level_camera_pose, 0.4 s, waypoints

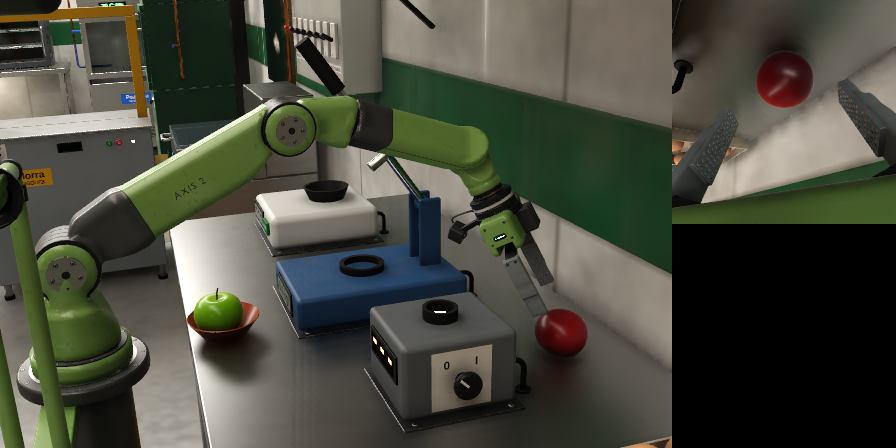R 284 445 999, 45 88 -16, 34 -1 94, 104. Camera 544, -1 31 95, 100 4 0
R571611500545588484534499594104

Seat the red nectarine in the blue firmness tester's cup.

R578625498545588485534499594104
